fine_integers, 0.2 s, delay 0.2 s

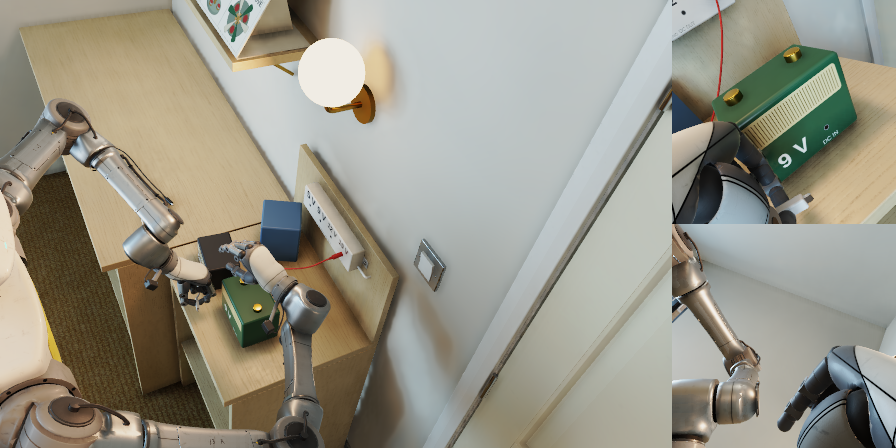R 531 122 1028, -29 81 -50, -13 49 86, 15, tips 15 29 134, 16 74 136, 7 47 80, -11 43 71. L 476 189 806, -4 -11 -99, -96 28 1, 0, tips 19 -45 121, 19 -62 122, 7 -47 69, -11 -45 61. Base. Camera 124 -706 2153, 45 52 -73, 83 -54 13
53106,12227,102836,3929,-25388,-14505,1540,1499,2896,13437,1607,7412,13587,671,4702,8034,-1076,4314,7109,47557,18931,80631,18249,-24327,969,0,1876,-4459,12122,1942,-6216,12242,699,-4743,6892,-1064,-4499,6103,0,0,0

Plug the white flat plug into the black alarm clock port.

52404,13608,102407,7667,-24804,-16231,1511,1484,2858,13456,1659,7364,13543,678,4701,8008,-1077,4314,7120,47764,19463,88397,18774,-21696,-325,0,2076,-6545,11099,2333,-4235,11046,700,-4789,6837,-1062,-4603,6044,-4,4,2
